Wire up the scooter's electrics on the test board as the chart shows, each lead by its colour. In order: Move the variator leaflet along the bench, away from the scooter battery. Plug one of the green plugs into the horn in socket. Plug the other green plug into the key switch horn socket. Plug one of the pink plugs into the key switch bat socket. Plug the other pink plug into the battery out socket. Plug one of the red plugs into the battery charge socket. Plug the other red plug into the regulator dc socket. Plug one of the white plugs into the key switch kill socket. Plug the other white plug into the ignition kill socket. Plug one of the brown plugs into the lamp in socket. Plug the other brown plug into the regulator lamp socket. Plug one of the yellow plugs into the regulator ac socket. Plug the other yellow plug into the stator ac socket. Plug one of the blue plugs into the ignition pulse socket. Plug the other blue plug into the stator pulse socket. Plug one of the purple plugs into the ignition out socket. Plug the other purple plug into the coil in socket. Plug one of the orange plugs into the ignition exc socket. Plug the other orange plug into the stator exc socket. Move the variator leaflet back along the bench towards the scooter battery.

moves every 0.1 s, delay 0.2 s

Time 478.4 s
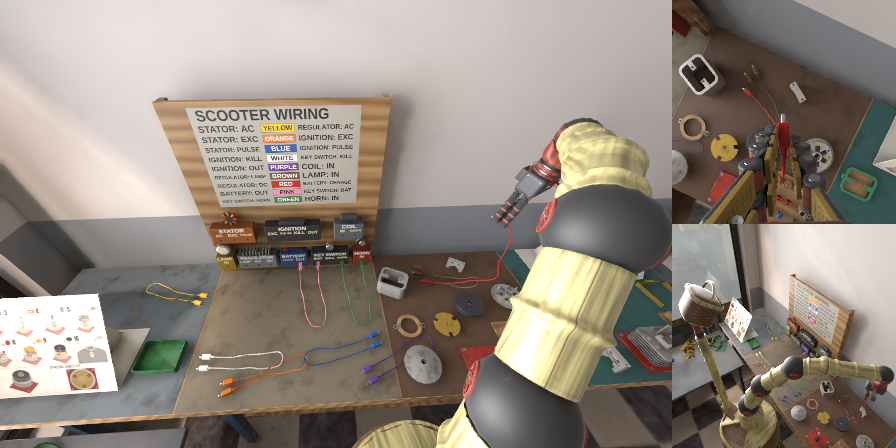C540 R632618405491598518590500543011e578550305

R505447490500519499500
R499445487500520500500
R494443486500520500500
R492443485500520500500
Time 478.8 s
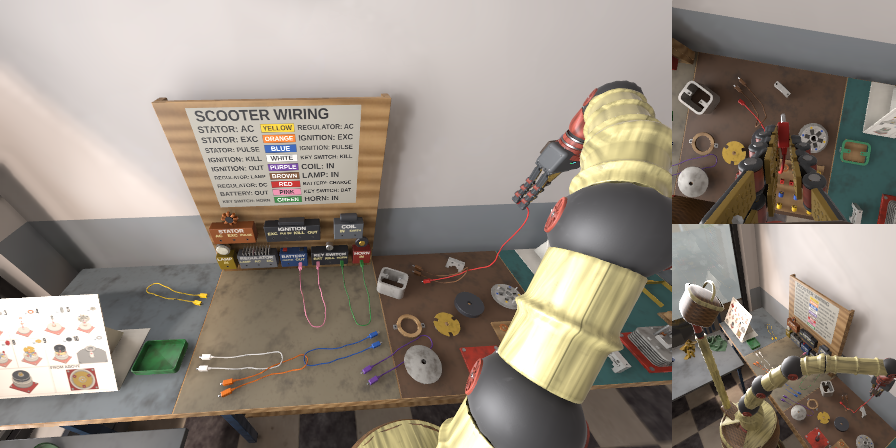C541 R635601402496598520598500521011e577548302

R492444485500519500500
R493449487500517500500
R494458489499514500500
R496470492499510500500
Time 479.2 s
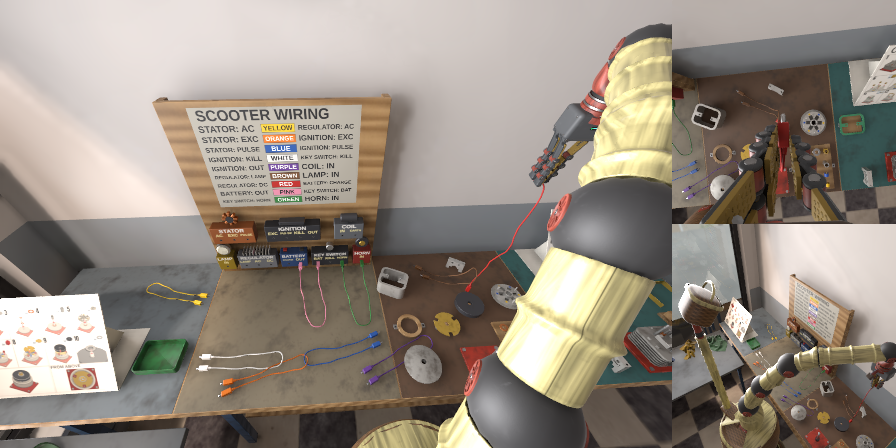C540 R632579397502598521600500494011e575545301

R497480494500507500500
R498490496
hold
hold
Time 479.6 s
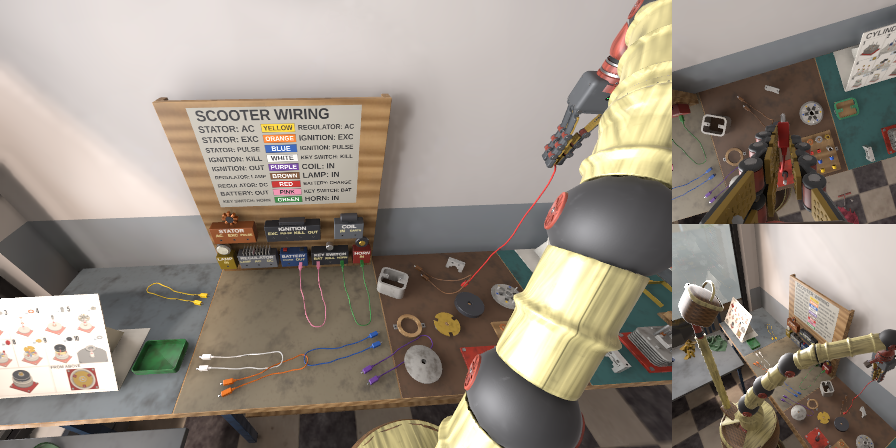C540 R631568394504598520598500480011e575546302

hold
hold
R499498498
hold
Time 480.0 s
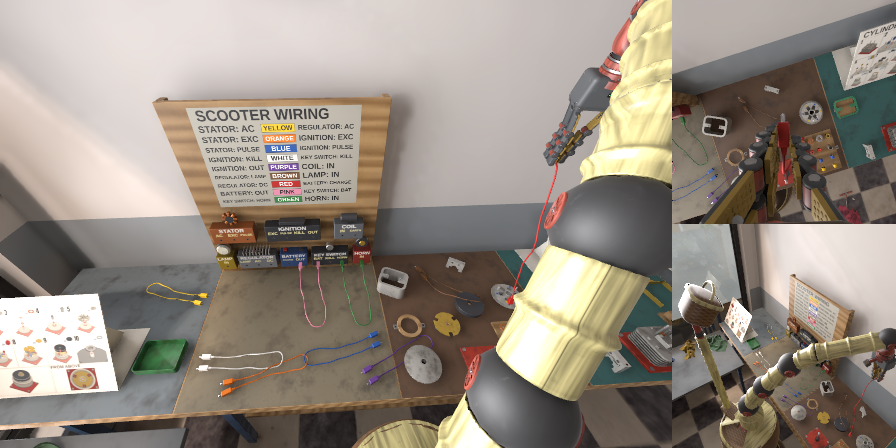C540 R631568394504598520598500480011e575546302

hold
hold
hold
hold
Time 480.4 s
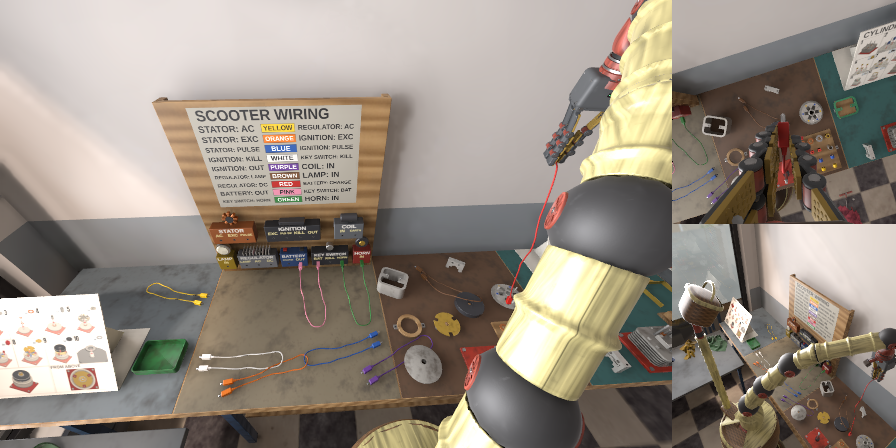C540 R631567394504598520598500480011e575546302

hold
hold
hold
hold
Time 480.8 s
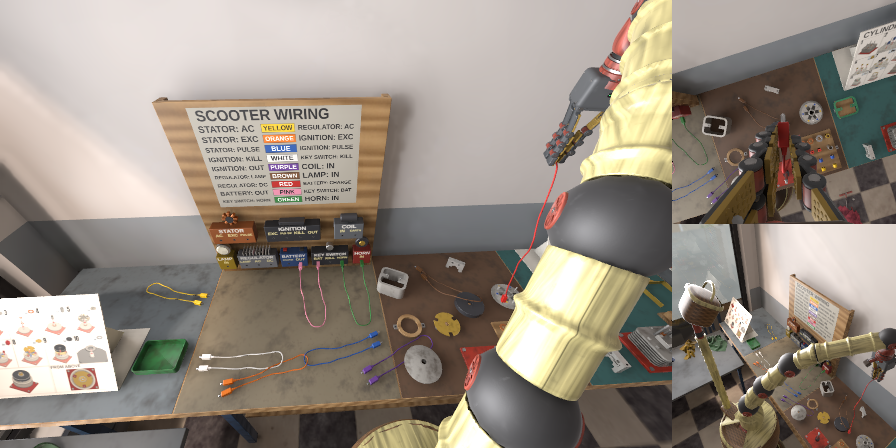C540 R631567394504598520598500480011e575546302

hold
hold
hold
hold
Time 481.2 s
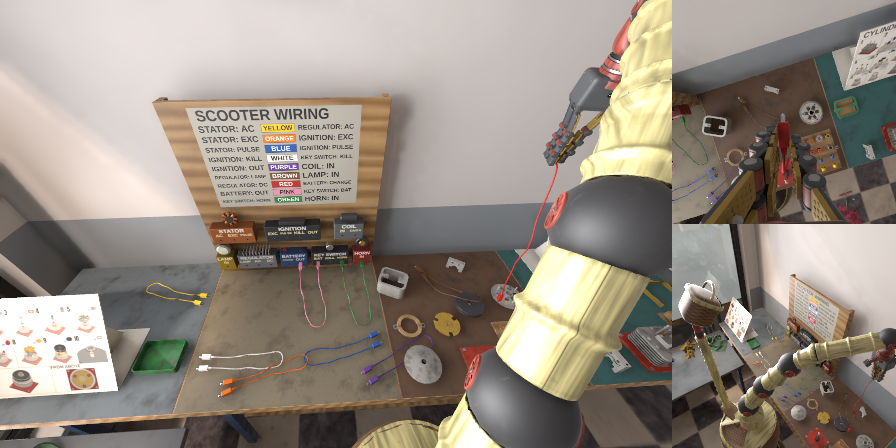C540 R631567394504598520598500480011e575546302

hold
hold
hold
hold
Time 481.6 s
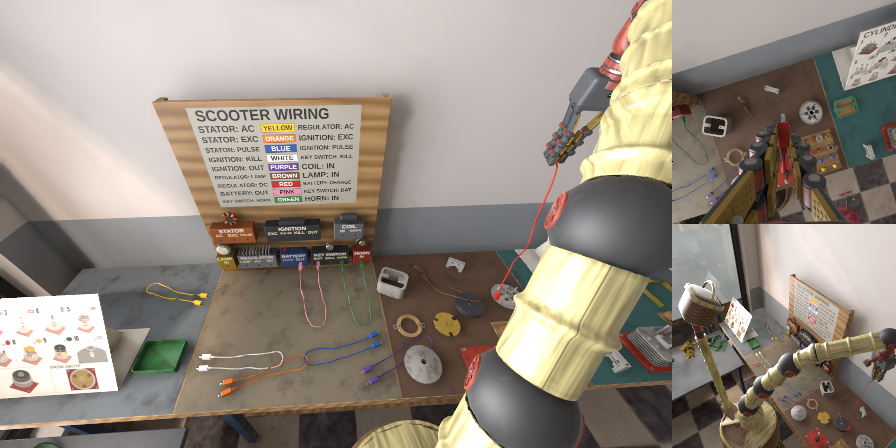C540 R631567394504598520598500480011e575546302

hold
hold
hold
hold
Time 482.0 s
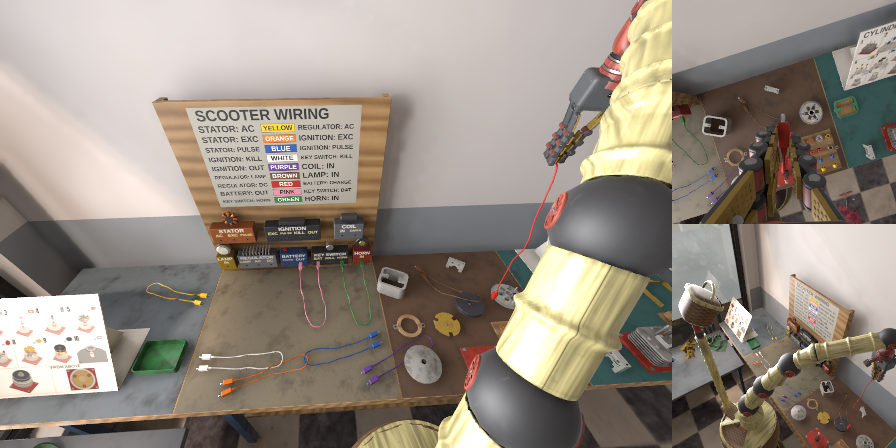C540 R631567394504598520598500480011e575546302

hold
hold
hold
hold
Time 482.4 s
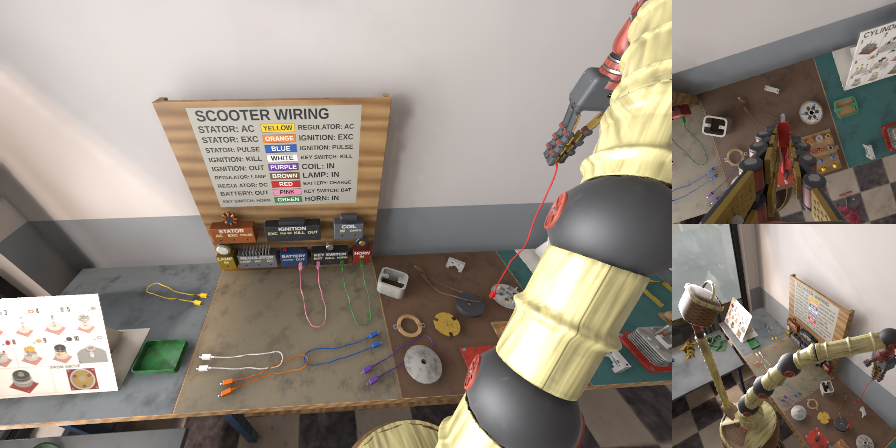C540 R631567394504598520598500480011e575546302

hold
hold
hold
hold
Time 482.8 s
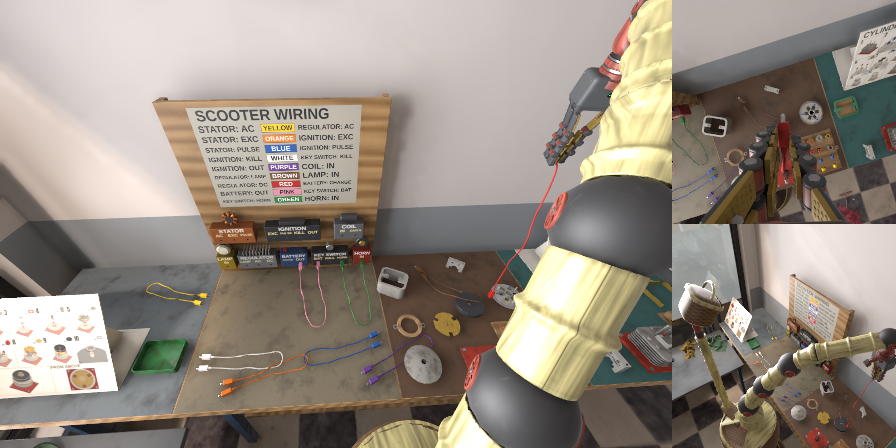C540 R631567394504598520598500480011e575546302

hold
hold
hold
hold
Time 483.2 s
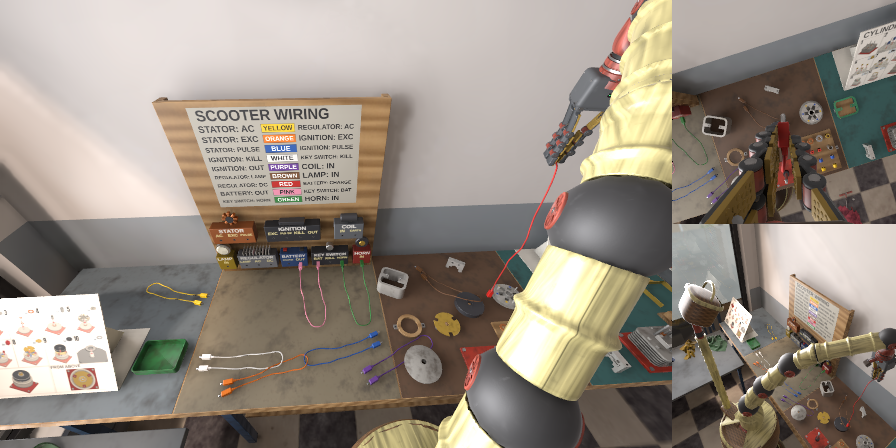C540 R631567394504598520598500480011e575546302

hold
R493498497
R485498496
R472497494
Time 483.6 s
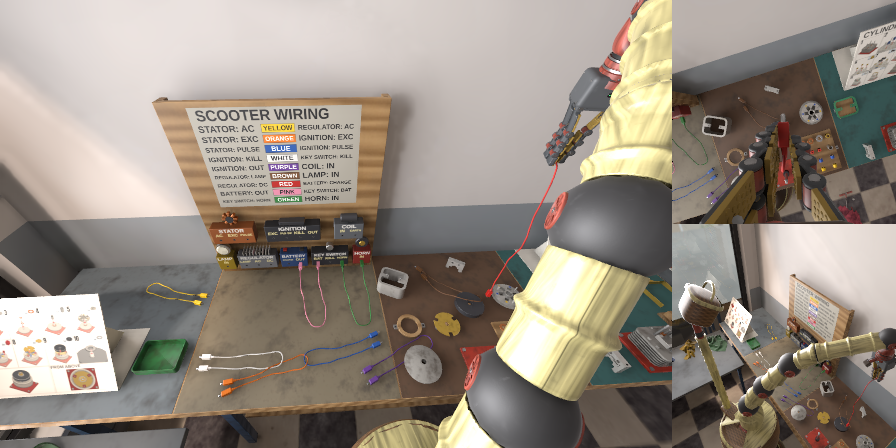C540 R631567394504598520598500480011e575545302

R461497493500499500500
R450497492
R443497491
R440496491500499501500
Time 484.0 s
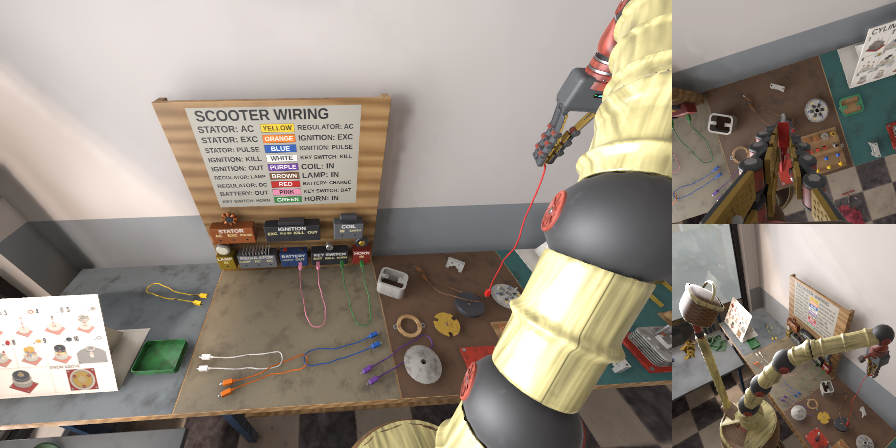C540 R619567392505598520598499481011e565540294

R440497491500498501500
R441498491
R441497490500498501500
R440497490
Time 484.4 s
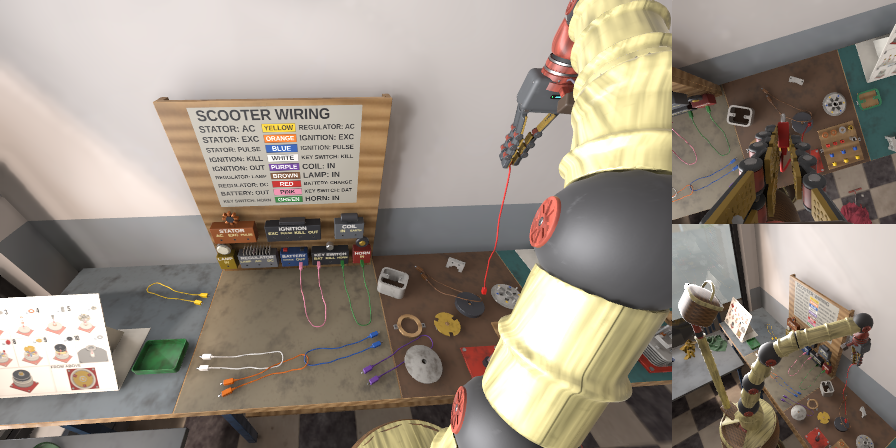C540 R594567389504598520598499483011e555535283

R440497491
R440497491500499501500
R440496491500498501500
R440497491
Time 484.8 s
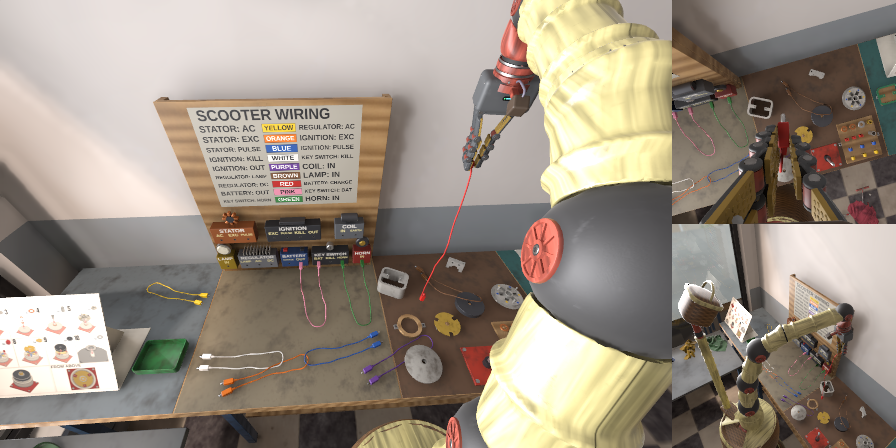C540 R573567386504598521599499484011e548532275

R440497491500498501500
R441497491
R441497491
R441498491500499501500
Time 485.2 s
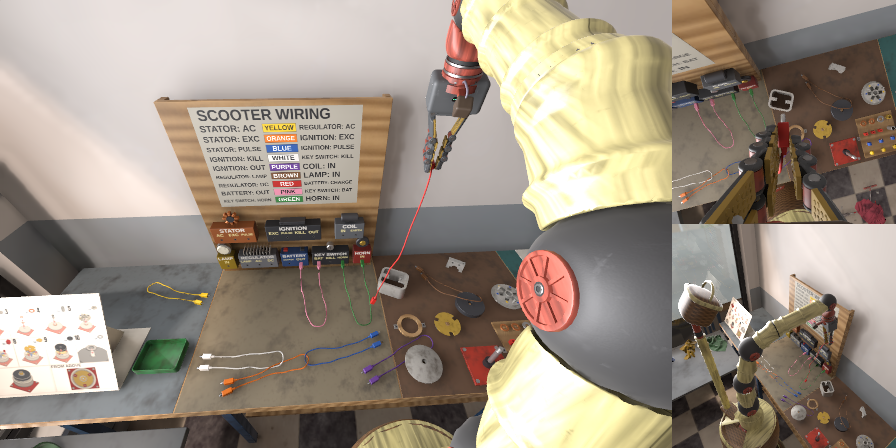C540 R550566383504598521599499486011e544531269

R441498491500498501500
R441498492
R441497492500498501500
R441497492
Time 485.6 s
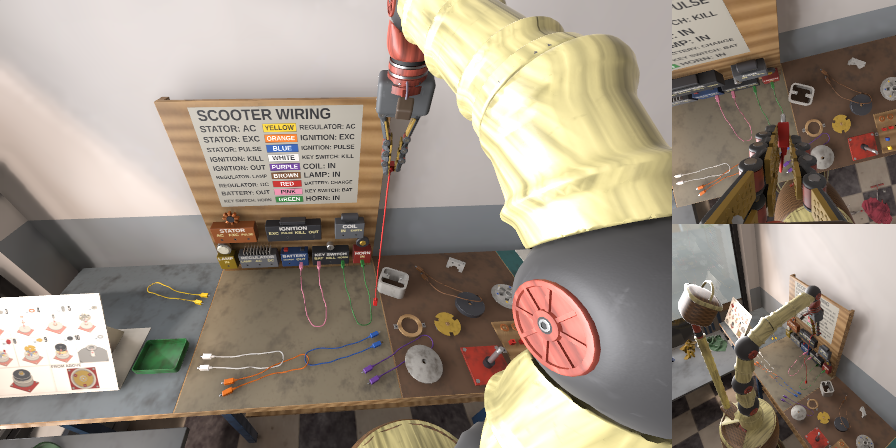C540 R526566380504598521599499488011e541531268

R441497491
R442498491500499501500
R442498492500498501500
R442498492
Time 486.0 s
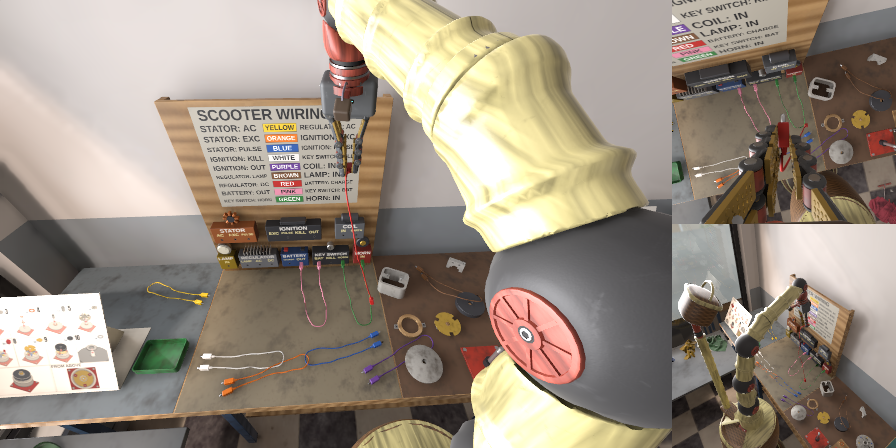C540 R499565376504598521599498489011e537532271

R442498492499498502500
R442498492
R443497492500499501500
R442498492500499501500
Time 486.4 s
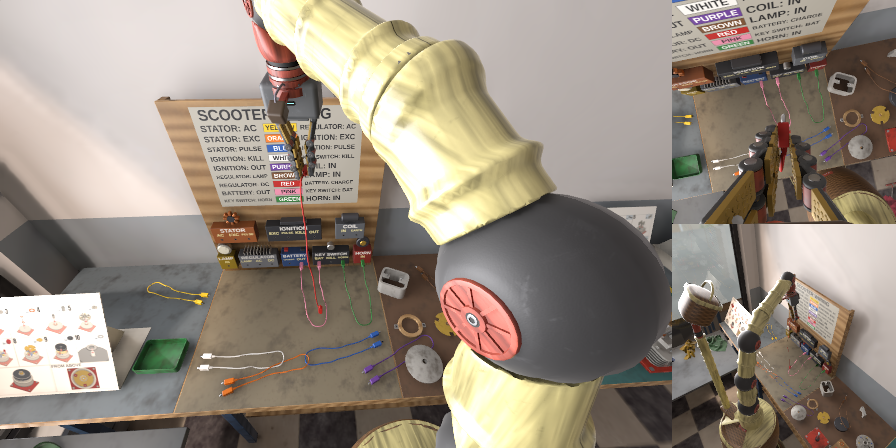C540 R479565373503598521600499491011e529533277

R442498492500498501500
R443499492
R444500492500498501500
R445504491
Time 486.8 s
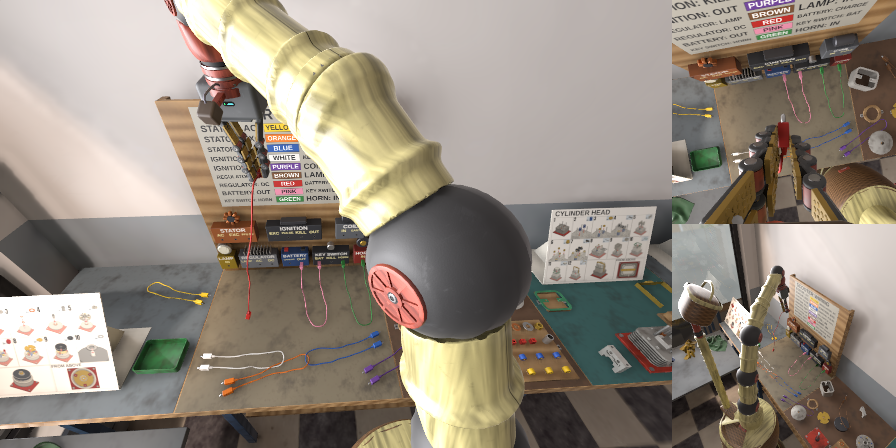C540 R452564370502598521600499493011e517538285

R446510489
R447516489500498501500
R450521489
R454528492
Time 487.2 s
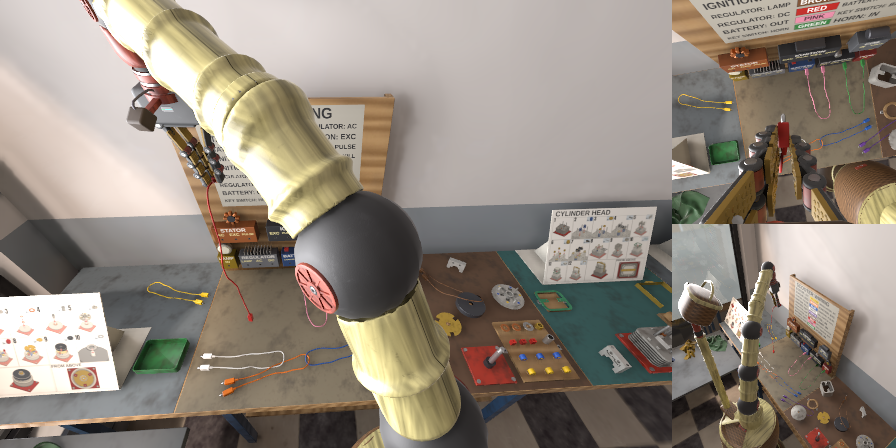C540 R433567366502598521600499494011e503544290

R458533496500499501500
R462539501
R466542504501498501500
R476546507
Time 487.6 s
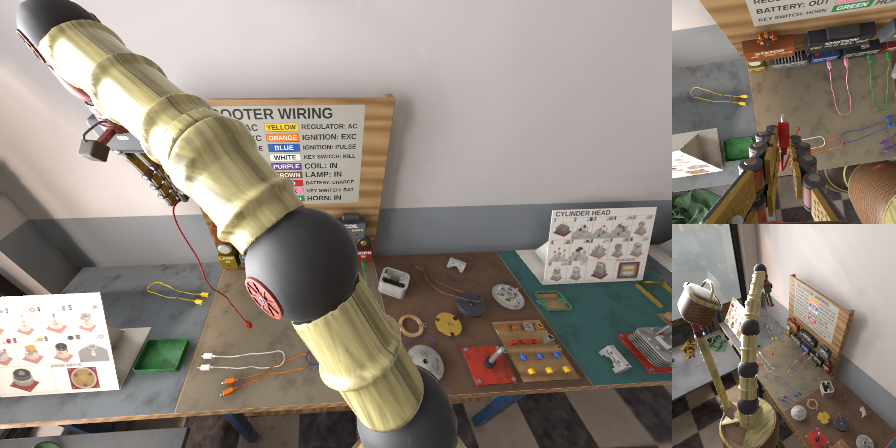C540 R414579364501598521600499496011e492551293

R487546508
R503546510500499501500
R515546512500498501500
R526546513
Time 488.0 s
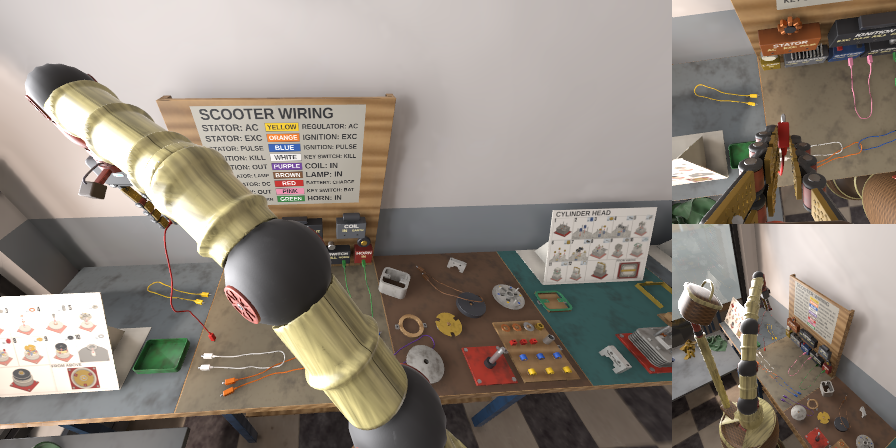C540 R405598367501598522600499498011e490553294

R532546514500499500500
R533546515500499500500e514494504
R533546515e512496505
R532546515501499500500e511499506
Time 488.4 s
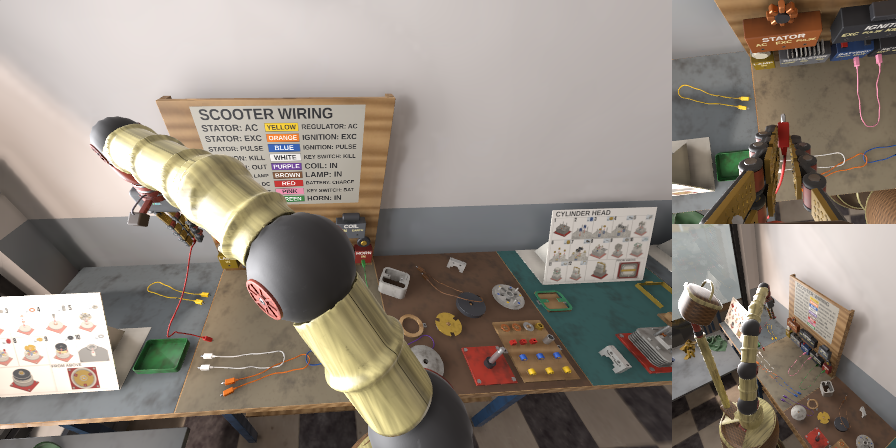C540 R414618373500598521600500500011e498550293

R533547514501498500500e510503508
R533546514e508504510
R533546514500499500500e506505512
R533546514500499500500e503507513
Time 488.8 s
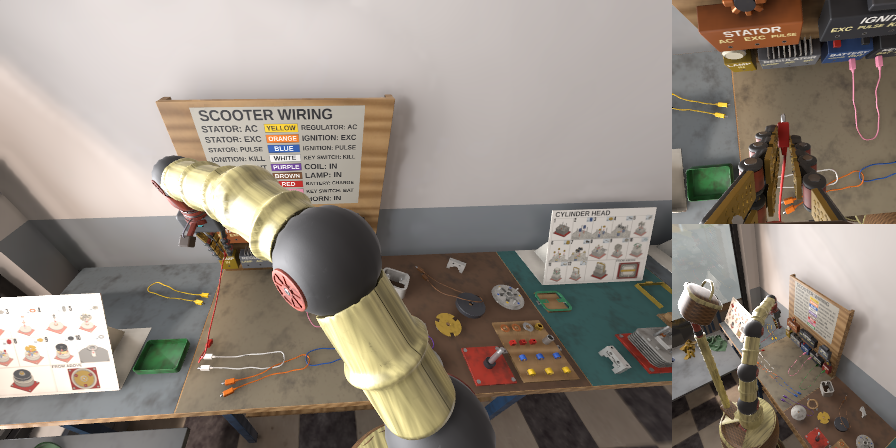C540 R426637379500598522600500502011e503549294

R533546514e503509514
R533546514501499500500e502510515
R533546515501499500500e501511517
R532546514500498500500e500513519
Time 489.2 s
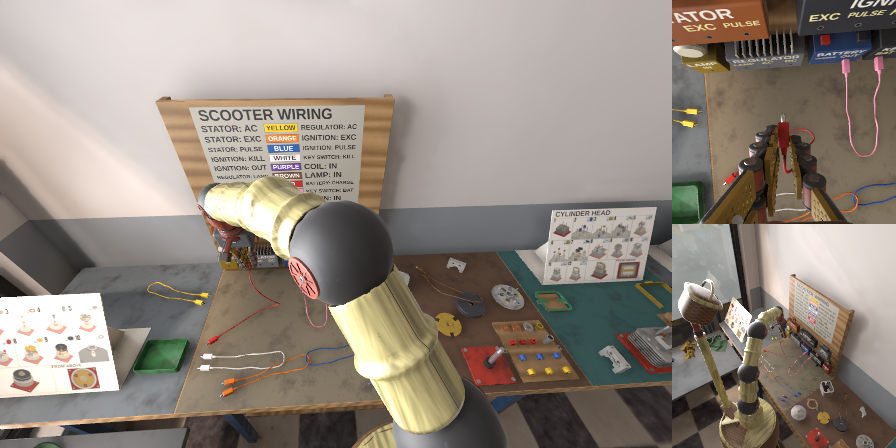C540 R440659386499598522600500503011e505551299

R530543513e500514520
R521528508e499511515
R509510503501500500500e498506508
Re498503504
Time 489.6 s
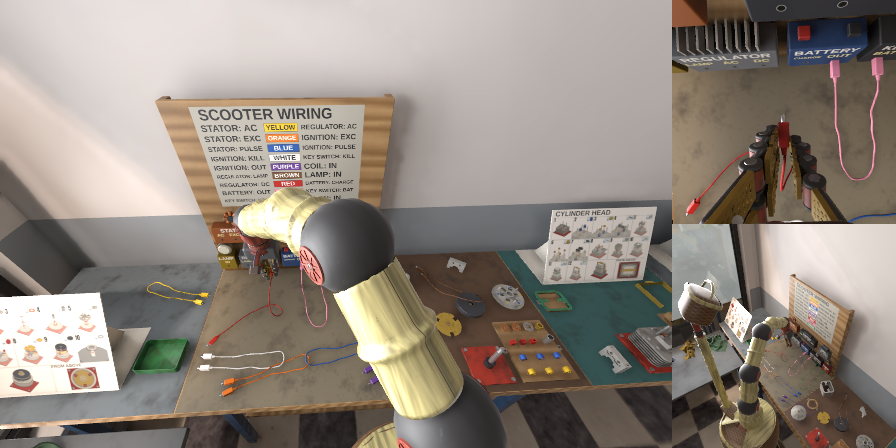C541 R451676391499598521600500505011e507555304

hold
hold
hold
R502498500
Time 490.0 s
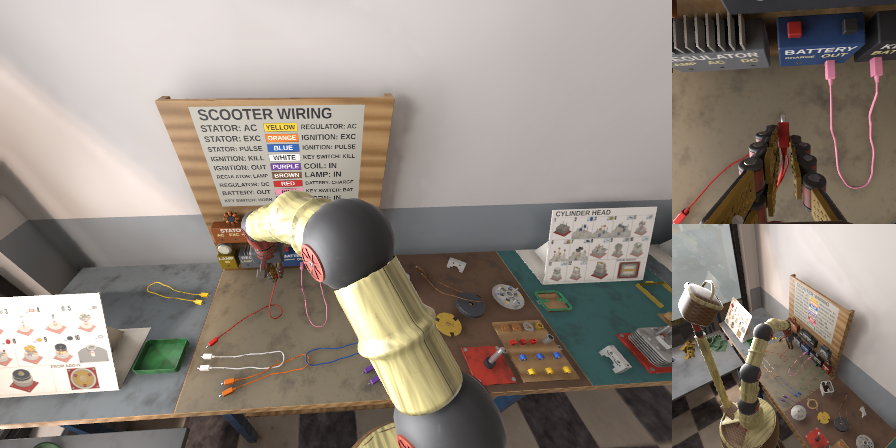C540 R451676391499598522600500505011e507555305

R503498500
R503498500
hold
hold
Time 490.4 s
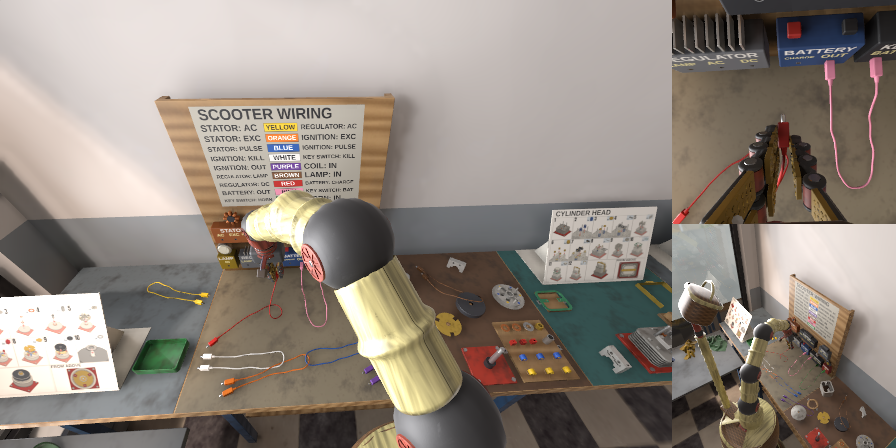C540 R451676392499598522600500505011e507555305

R510514507
R518528515500499500500
R519534521
R512524524
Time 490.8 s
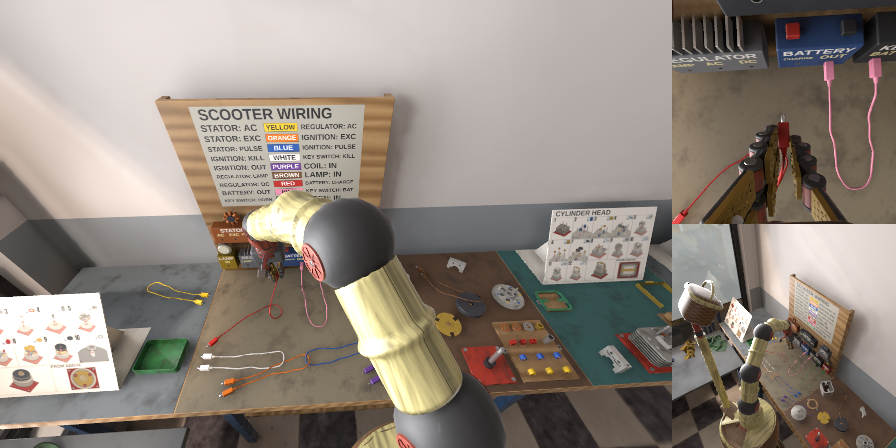C540 R453679394499598522600499505011e506557309

R506516522
R502510518
R500505514
R501502509
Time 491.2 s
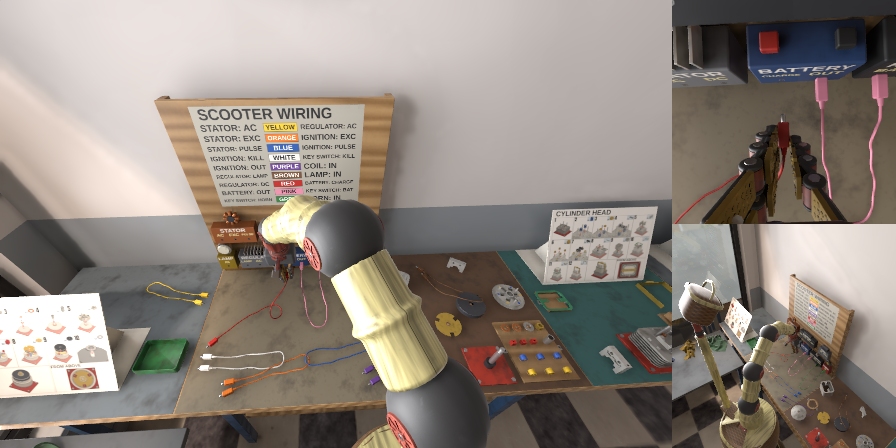C541 R457690402499598521600500506011e505563315

R502500504
hold
hold
hold
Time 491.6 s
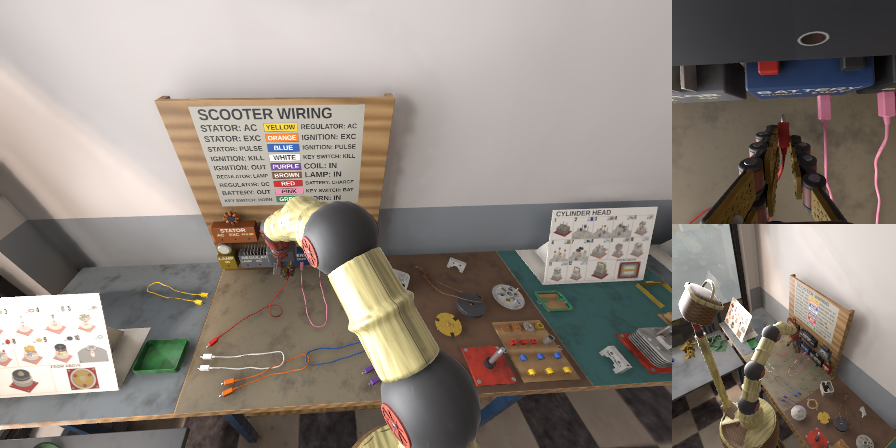C541 R457691406499598522600500506011e505565317

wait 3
R501498499
hold
hold
R501498503500499500500
R501498507500498500500
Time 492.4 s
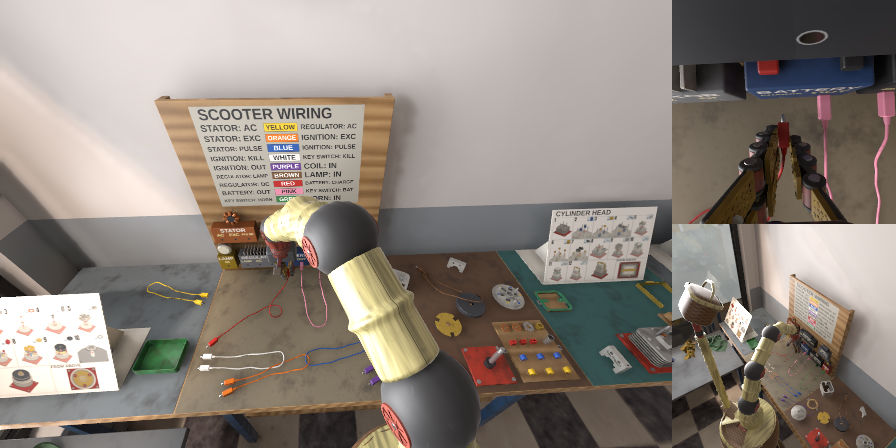C541 R456691406499598522600500506011e505565317

R501498510
R501498511
R501498510501499501500
R500498511
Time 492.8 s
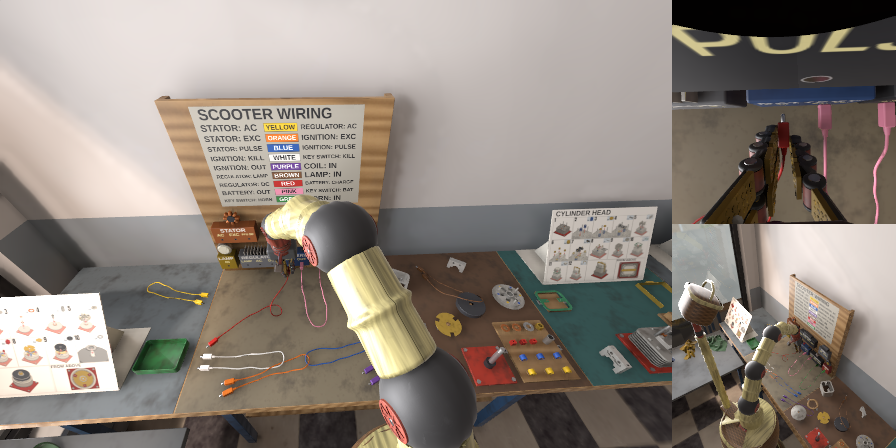C541 R456691409499598522600499508011e504566319

R500497513502500500500
R500498516503500500500
R500498517504500500500
R500498518504500501500
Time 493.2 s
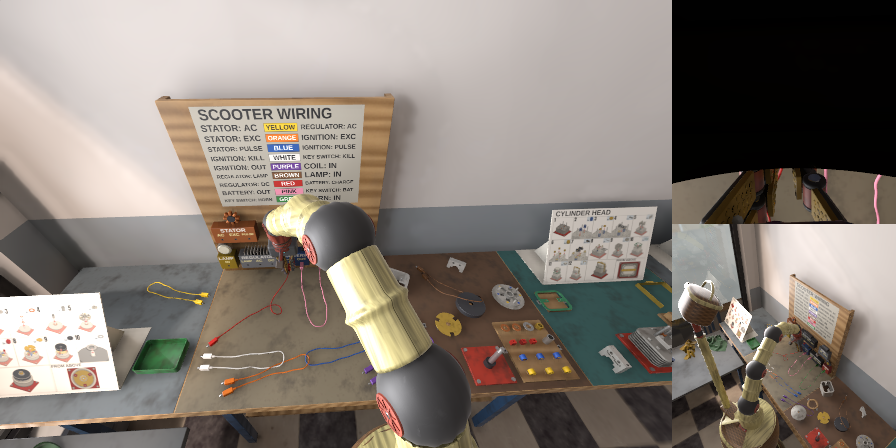C540 R456691414499598522600499509011e504569323

R499498519
R499498517
R500498508504500501500
R500498499502500501500
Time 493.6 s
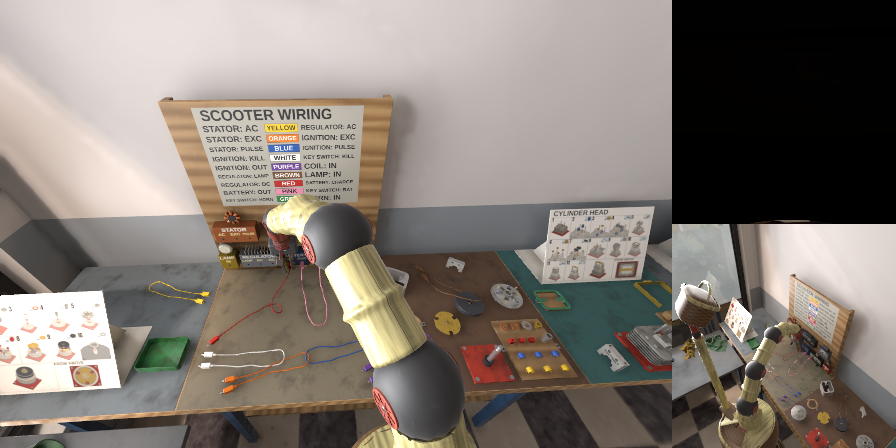C540 R456691417499598521600499509011e503571327

R501497497
hold
hold
R502497498501501500512
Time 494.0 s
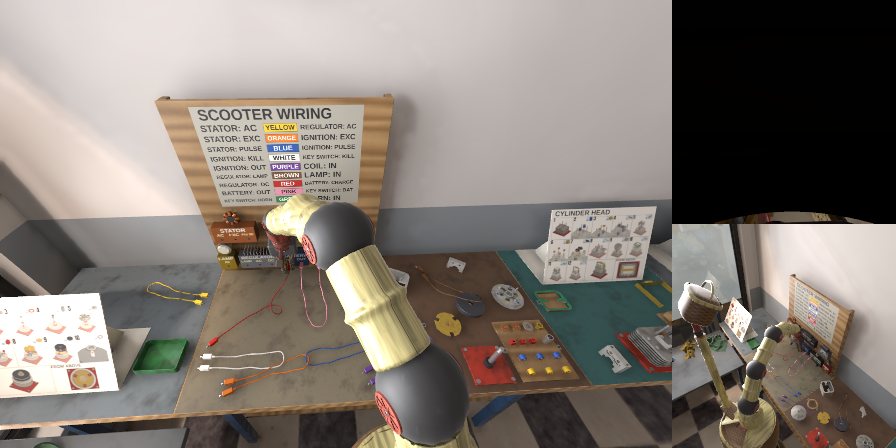C540 R456691413498598522600500509011e504568322

hold
R501497498500500500500
hold
hold
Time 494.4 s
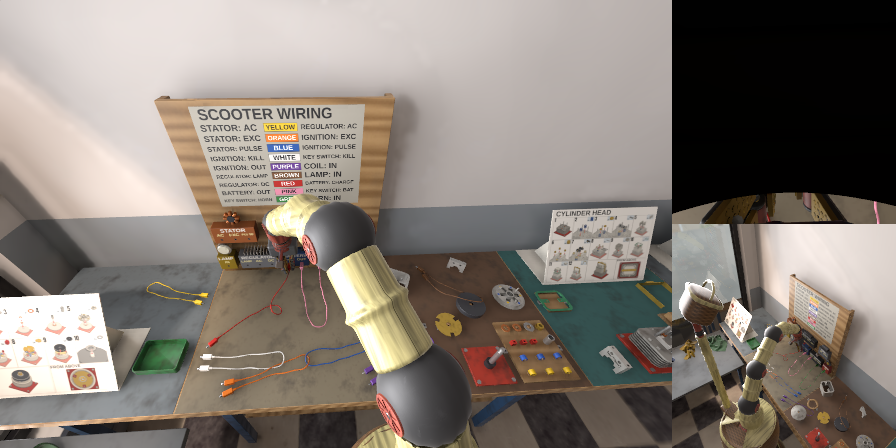C541 R456691412499598522600499509011e504568321

hold
hold
hold
hold
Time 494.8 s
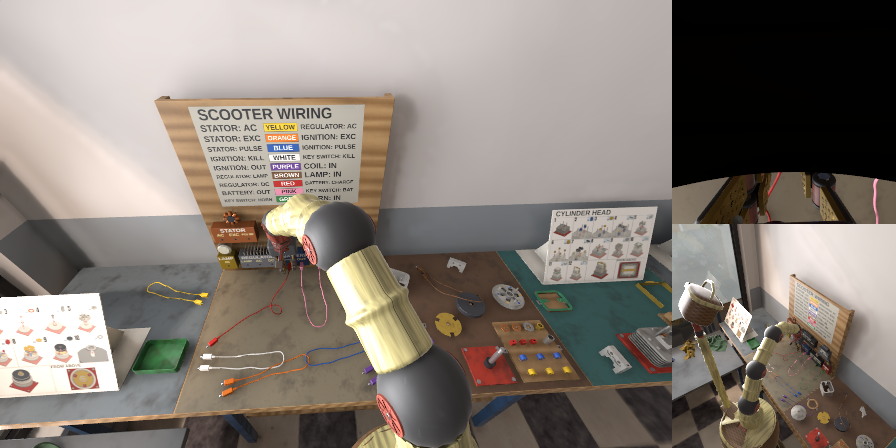C541 R456691412499598522600499509023e504568321

R502495498
R502491494
R502485487
R502481480
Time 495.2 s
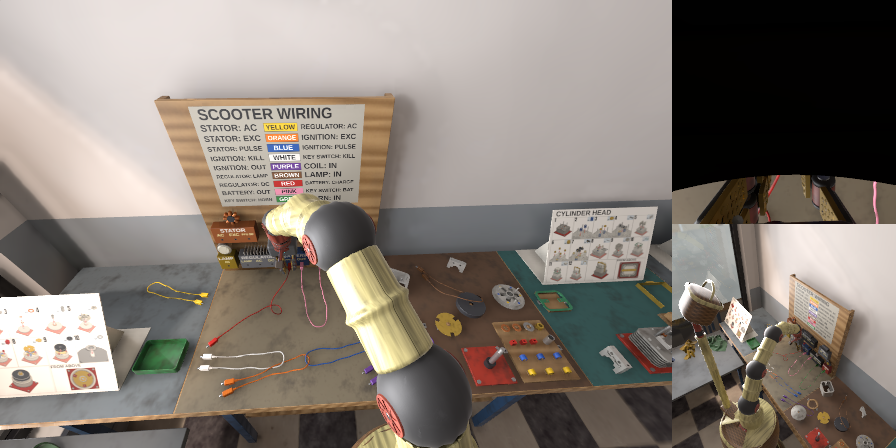C541 R456690411499598522600499509023e504567320

R500477473500498500500
R498478469500495500500
R495483471500490500500
R491490475499487500500
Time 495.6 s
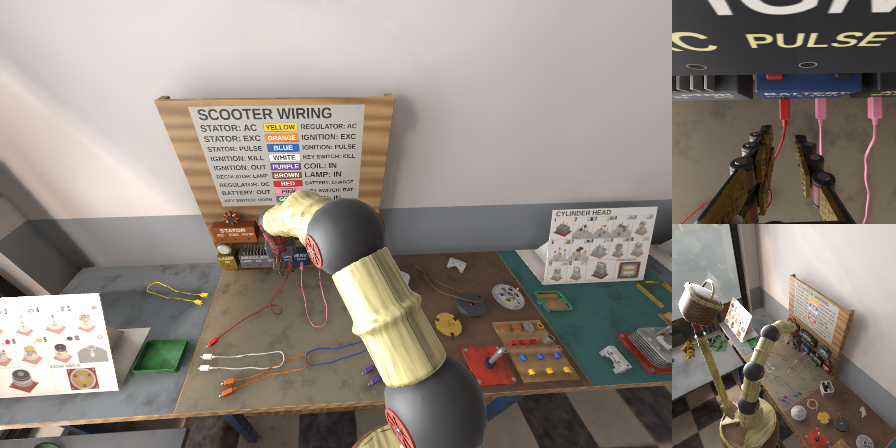C541 R456683402498597522599500512023e507559312

R487496480499483500500
R485500484499481500500
R484500486500479500500
R485500485500479500500
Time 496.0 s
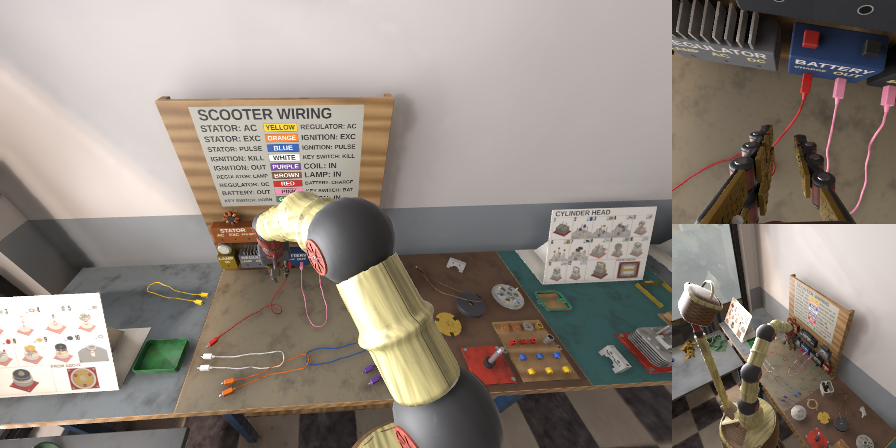C540 R451681394493598521594499533023e507556307

R484500484500479501500
R485500485499480501500
R484500486499480500500
R484500486499479500500
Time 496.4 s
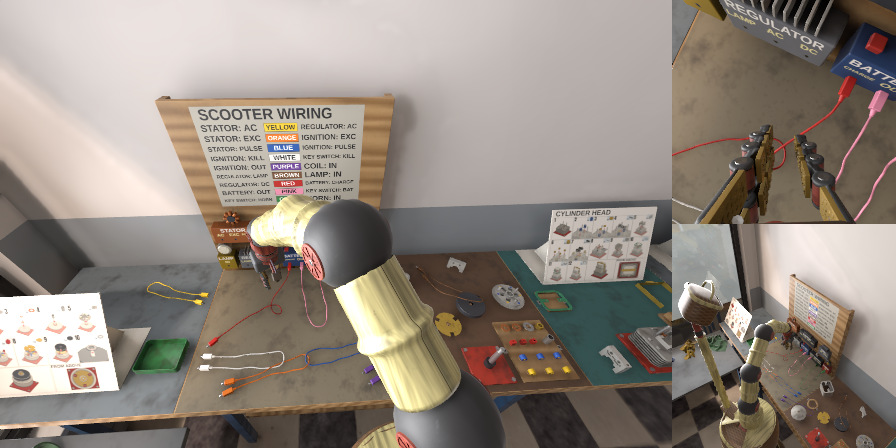C540 R444681388488598518581499558023e506556306

R484501485500479500500
R485500485500479501500
R485500485500480501500
R484499485500480501500
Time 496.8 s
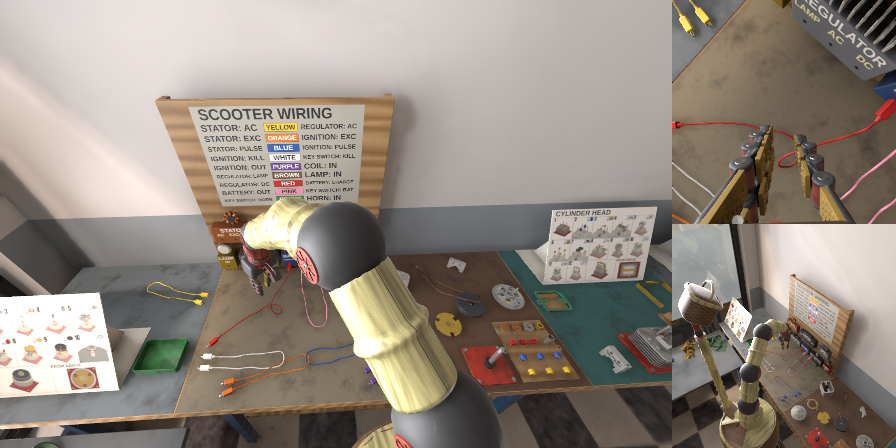C540 R438682383484598514561499579023e504557305

R484500485500480500500
R484500485500479500500
R485501485499479500500
R485500485499479500500
